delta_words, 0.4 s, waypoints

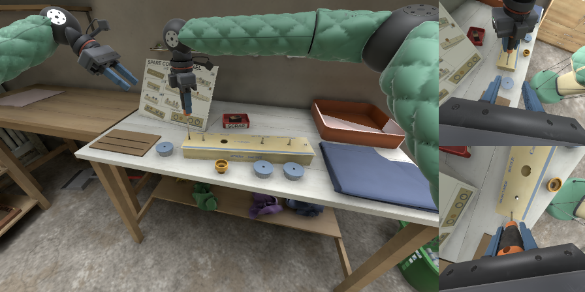R -113 253 576, 0 100 -1, 45 0 -89, 33. L -283 168 570, 70 71 -6, -9 0 -100, 44. Base. Camera 440, 0 59 81, 100 0 0

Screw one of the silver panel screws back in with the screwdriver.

R left 1 down 3 near 2 tipaway 1 cw 53 tipright 1 close 33 L right 0
